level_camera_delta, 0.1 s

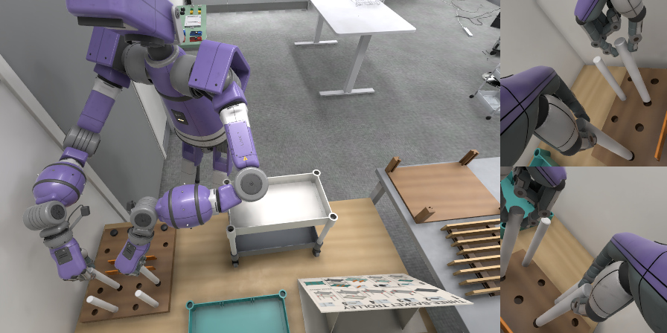R -486 781 225, 0 100 0, 45 0 -90, 5, tips 15 33 124, 16 61 125, 7 44 63, -10 42 56. L -348 781 240, 0 100 0, 55 0 84, 6, tips 15 -32 124, 16 -60 126, 6 -45 62, -10 -42 56. Base. Camera 989, 0 77 63, 100 0 0

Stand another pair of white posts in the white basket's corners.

R500500500500500500495t502514495i502486495m500500500r500499500 L500500500500500500494t502484495i502516494m500500500r500500500 B497499509
